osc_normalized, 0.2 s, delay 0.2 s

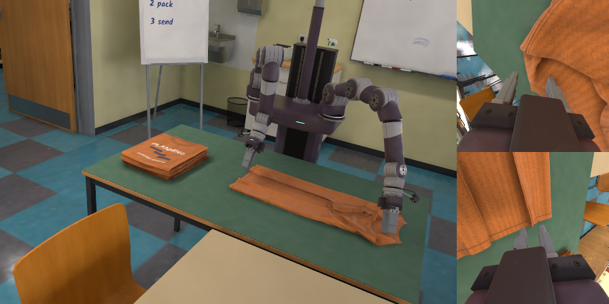R 427 -57 76, 56 -1 -83, 83 0 56, 26. L 500 562 37, 52 17 -84, -80 -25 -55, 60. Base. Camera 1861 522 820, -83 -39 -41, -46 88 10

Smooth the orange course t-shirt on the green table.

[0.000, 0.000, 0.000, 0.000, 0.000, 0.000, 0.45, 0.005, 0.000, 0.023, 0.000, 0.000, 0.000, -0.27, 0.000, 0.000, 0.000]
